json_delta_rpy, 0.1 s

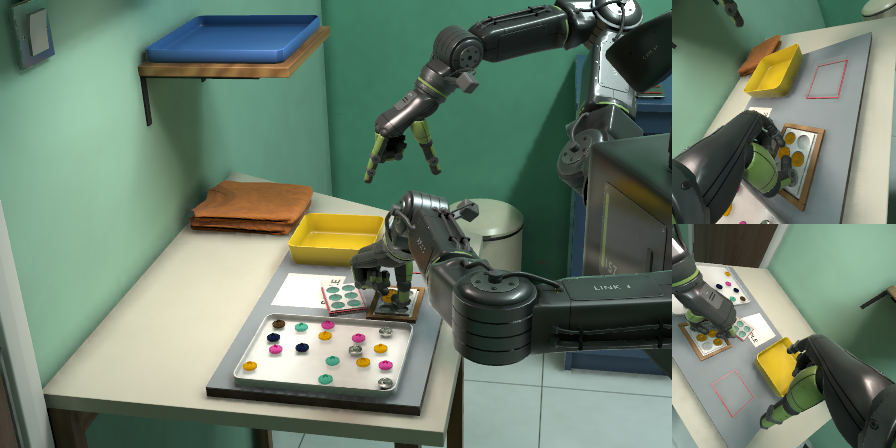R 304 -399 173, 0 0 -100, 100 0 0, 72, tips 15 -12 123, 15 105 124, 6 43 74, -10 40 66, -21 39 60. L 373 -242 22, 1 -4 -100, -35 93 -4, 6, tips 18 -31 107, 18 -61 109, 7 -44 66, -10 -41 58, -21 -41 53. Base. Camera 685 1013 752, -17 -89 -42, -98 21 -5

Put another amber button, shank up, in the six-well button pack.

{"left": {"grip": 0.05, "thumb": {"thumb_x": 0.0, "thumb_y": 1.5, "thumb_z": 0.5}, "index": {"index_x": -0.4, "index_y": -2.5, "index_z": 1.0}}}
